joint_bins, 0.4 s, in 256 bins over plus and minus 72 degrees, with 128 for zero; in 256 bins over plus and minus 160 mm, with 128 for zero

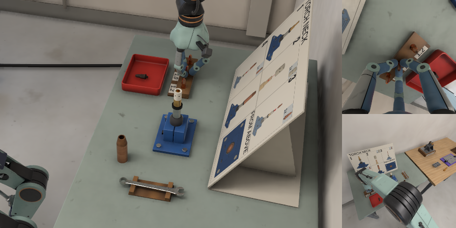R joints -9 37 78 -2 56 -168, 565 87 33, 1 0 -100, -100 5 -1, 7, tips 0 -12 146, 10 6 147, -11 6 147. Torso joints 224. Camera 526 -1018 907, 0 73 -68, 100 3 4

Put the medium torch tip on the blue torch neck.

128 127 128 128 130 128 0 128 131 127 124 126 125 131 126 126 128
